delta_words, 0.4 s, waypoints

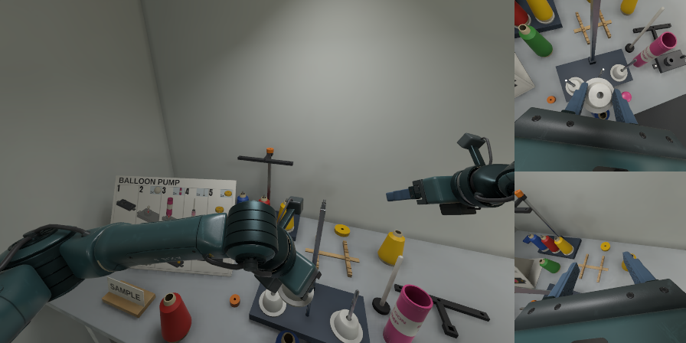R 358 242 397, -7 61 79, 100 0 8, 80. L 78 341 266, 41 84 36, 66 1 -75, 45. Base. Head -5 24. Camera 558, 0 41 91, 100 0 0

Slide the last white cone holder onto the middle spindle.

R right 0 L right 46 down 7 away 39 tipnear 1 close 10 B500500500
